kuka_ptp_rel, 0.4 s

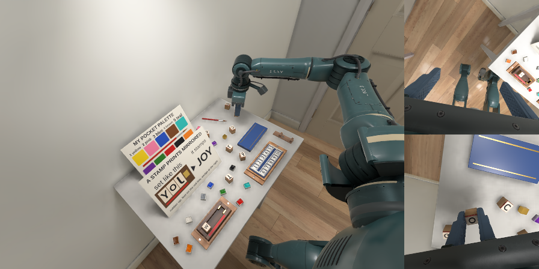R joints 105 95 -109 94 -92 86 -3, 344 -567 61, 1 -1 -100, -3 100 -1, 21. L joints 117 39 -92 107 -65 98 -110, 394 134 251, 0 0 -100, 0 -100 0, 110. Torso joints 320. Base. Camera 291 24 623, 23 -59 -77, -96 -26 -8

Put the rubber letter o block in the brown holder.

R: PTP_REL {A1 3.74, A2 -2.68, A3 -1.65, A4 16.59, A5 1.17, A6 2.47, A7 5.34}
R: GRIP(0.0)
L: PTP_REL {A1 -0.14, A2 0.04, A3 -0.09, A4 0.17, A5 -0.15, A6 -0.17, A7 0.06}
SET_torso({t1 1.6})
